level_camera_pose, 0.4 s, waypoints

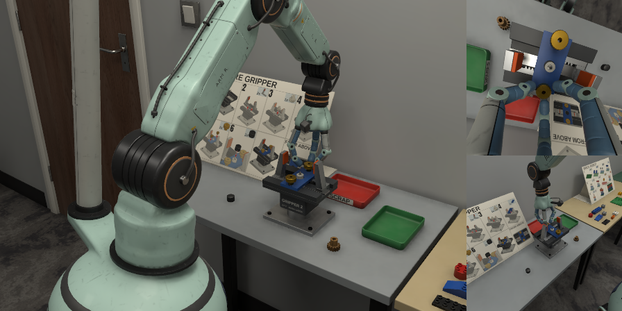R 174 634 1236, -10 99 -12, -61 4 79, 33, tips 0 -24 147, 21 12 147, -21 13 146. Base. Camera 1562, -1 44 90, 100 3 0
R544658559490599488439504579033t500500500i500500500m500500500 B500500500

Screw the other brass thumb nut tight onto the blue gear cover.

R544660559490599488405494529032
